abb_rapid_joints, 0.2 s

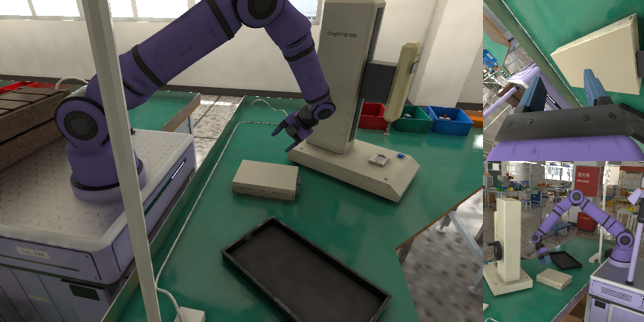R joints -15 52 23 96 10 61 -39, 682 288 163, -59 14 -80, 71 -37 -59, 65. Camera 719 -629 614, -17 84 -51, 98 20 0
MoveAbsJ [-14.5,52.1,23.0,96.0,9.6,61.2,-38.6], vmax, fine, tool0;
g_MoveTo 64.6;

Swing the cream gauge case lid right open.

MoveAbsJ [-12.1,57.9,23.6,89.1,5.8,67.8,-46.7], vmax, fine, tool0;
